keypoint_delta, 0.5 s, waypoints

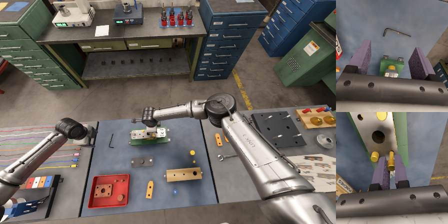R -91 721 262, 0 100 0, -8 0 100, 13. L -420 672 182, 0 100 0, -8 0 100, 70. Base. Camera 1692, 0 89 46, 100 0 0

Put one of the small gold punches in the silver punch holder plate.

R500506499500500515502499489 L500500499500501501500501501 B500500500
